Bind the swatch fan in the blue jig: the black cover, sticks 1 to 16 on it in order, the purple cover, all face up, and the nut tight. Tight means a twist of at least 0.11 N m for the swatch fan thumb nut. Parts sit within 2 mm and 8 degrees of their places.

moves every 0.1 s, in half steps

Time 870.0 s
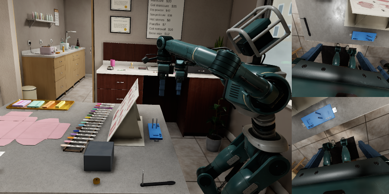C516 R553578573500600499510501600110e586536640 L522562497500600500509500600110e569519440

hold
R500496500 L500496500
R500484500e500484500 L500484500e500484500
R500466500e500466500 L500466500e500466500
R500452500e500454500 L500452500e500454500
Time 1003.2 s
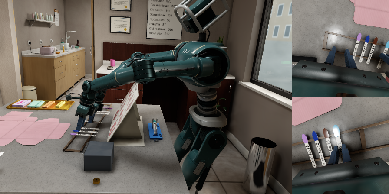C516 R427621551472596502508501600012e491538596 L427613500473596502506500600029e501532462

R536396500500518500500e488412541 Le500500500
R552386499502526498500
R560384498502530498500
R560384498500530498500 L500500502
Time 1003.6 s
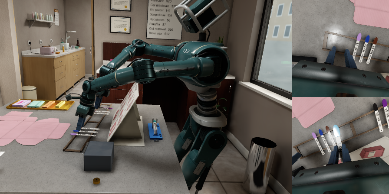C516 R437598550473596507526500597012e490519603 L427613500473596502506500600029e501532463

R560384498500530498500 L499500510
R560386498500530498500 L499500524
R564386498500532498500 L499500548
R570388498500532498500 L496500568
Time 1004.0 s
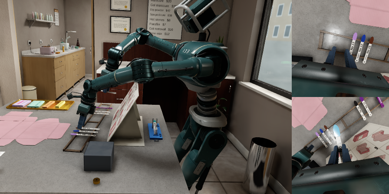C516 R451574550476596512546501589012e494501608 L426613507473596502506500600029e500533466

R582398499502532498500e534422506 L496500592
R594414500502534500500 L496502602
R610432501500534500500 L496510594
R620450503500534498500 L496520572
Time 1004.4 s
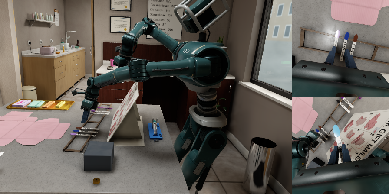C516 R471557550479596517565501576012e502486610 L426615526473596501506500600029e496535480

R624470505502534498500e534450500 L498526540
R630488504502534500500e536454492 L499526516
R630512504500534500500e529464484 L500516500
R626534504500536498500e522476473
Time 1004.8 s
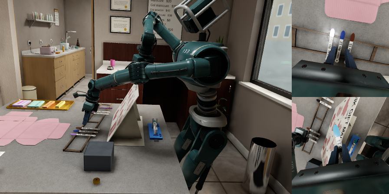C516 R498556550483596522582501558012e509477609 L425619530473596502506500600029e496538486

R613562505500538498500e509490457
R594586504500540498500e499506442
R570606502500540498500e488522433
R548618501500540498500e482538427
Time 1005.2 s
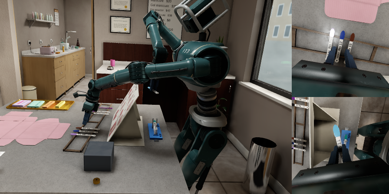C516 R516576551491596526595500532012e509477597 L425619530473596502506500600029e496538486

R534624500500538498500
R526624500500536500500e468572436
R522614499498530500500e456594461
R516602499498522500500e451606483
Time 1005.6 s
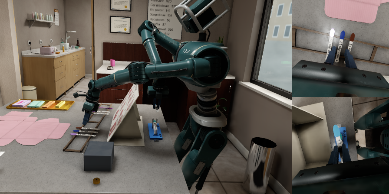C516 R521601551498596528600499509012e502492584 L425619530473596502506500600029e496538486

R510574499498512500500e460590498
R504544500e474564506
R502520500500502502500e486532507
R500506500
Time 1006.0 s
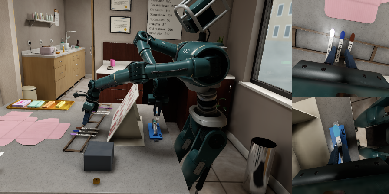C516 R522609551499596528600500505012e496506585 L425619530473596502506500600029e496538486

R498500498500500500500
hold
hold
R500502494
